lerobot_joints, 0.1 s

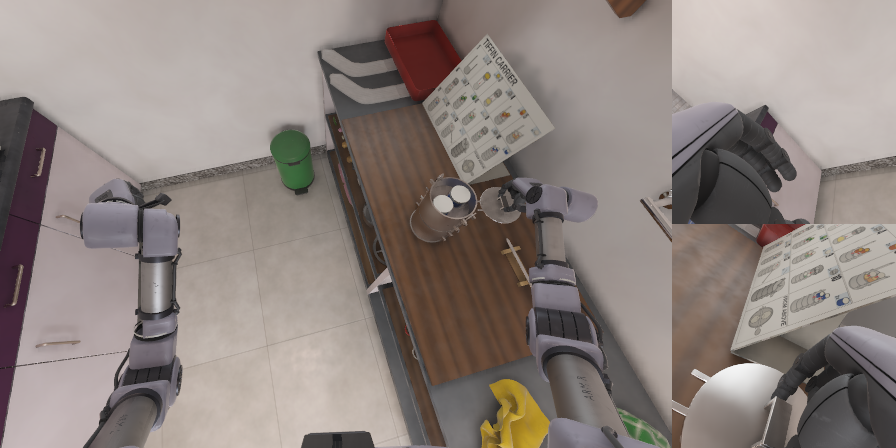R joints 23 34 63 38 -54 -13, 566 -560 113, 0 0 -100, 100 -7 0, 20, tips 13 21 124, 22 69 126, 5 44 68, -11 40 59, -27 38 54. L joints 9 23 116 -13 -87 43, 499 460 295, 18 18 -97, -71 -66 -25, 32, tips 16 -23 125, 23 -71 125, 5 -70 125, -13 -71 122, -33 -72 109. Torso joints 569. Base. Camera 216 -2 856, 36 -1 -93, -3 -100 0
{"right_j1.pos": 23.2, "right_j2.pos": 33.8, "right_j3.pos": 63.1, "right_j4.pos": 38.3, "right_j5.pos": -53.8, "right_j6.pos": -12.9, "right_grip.pos": 21, "right_thumb_x.pos": 12.5, "right_thumb_y.pos": 20.9, "right_thumb_z.pos": 124.3, "right_index_x.pos": 22.4, "right_index_y.pos": 68.7, "right_index_z.pos": 125.5, "right_middle_x.pos": 5.0, "right_middle_y.pos": 43.7, "right_middle_z.pos": 67.6, "right_ring_x.pos": -11.5, "right_ring_y.pos": 40.1, "right_ring_z.pos": 59.2, "right_little_x.pos": -27.2, "right_little_y.pos": 37.7, "right_little_z.pos": 54.5, "left_j1.pos": 8.5, "left_j2.pos": 23.2, "left_j3.pos": 115.7, "left_j4.pos": -12.6, "left_j5.pos": -86.6, "left_j6.pos": 43.5, "left_grip.pos": 34, "left_thumb_x.pos": 15.5, "left_thumb_y.pos": -22.9, "left_thumb_z.pos": 124.6, "left_index_x.pos": 22.6, "left_index_y.pos": -70.6, "left_index_z.pos": 125.3, "left_middle_x.pos": 5.0, "left_middle_y.pos": -70.1, "left_middle_z.pos": 125.2, "left_ring_x.pos": -12.9, "left_ring_y.pos": -70.7, "left_ring_z.pos": 121.9, "left_little_x.pos": -33.2, "left_little_y.pos": -71.6, "left_little_z.pos": 109.1, "t1.pos": 568.8, "forward.pos": 0.0, "left.pos": 0.0, "turn_left.pos": 0.0}

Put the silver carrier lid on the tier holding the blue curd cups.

{"right_j1.pos": 20.4, "right_j2.pos": 36.2, "right_j3.pos": 75.1, "right_j4.pos": 33.8, "right_j5.pos": -61.0, "right_j6.pos": 0.4, "right_grip.pos": 6, "right_thumb_x.pos": 18.4, "right_thumb_y.pos": 49.8, "right_thumb_z.pos": 116.1, "right_index_x.pos": 20.5, "right_index_y.pos": 41.4, "right_index_z.pos": 115.4, "right_middle_x.pos": 5.0, "right_middle_y.pos": 43.7, "right_middle_z.pos": 65.9, "right_ring_x.pos": -11.4, "right_ring_y.pos": 40.6, "right_ring_z.pos": 57.5, "right_little_x.pos": -27.1, "right_little_y.pos": 38.2, "right_little_z.pos": 53.4, "left_j1.pos": 8.5, "left_j2.pos": 23.2, "left_j3.pos": 115.6, "left_j4.pos": -12.6, "left_j5.pos": -86.5, "left_j6.pos": 43.5, "left_grip.pos": 34, "left_thumb_x.pos": 15.4, "left_thumb_y.pos": -23.1, "left_thumb_z.pos": 124.5, "left_index_x.pos": 22.5, "left_index_y.pos": -71.2, "left_index_z.pos": 125.4, "left_middle_x.pos": 5.0, "left_middle_y.pos": -70.1, "left_middle_z.pos": 125.2, "left_ring_x.pos": -13.0, "left_ring_y.pos": -70.2, "left_ring_z.pos": 122.1, "left_little_x.pos": -32.9, "left_little_y.pos": -71.9, "left_little_z.pos": 109.0, "t1.pos": 568.8, "forward.pos": 0.0, "left.pos": 0.1, "turn_left.pos": 0.0}
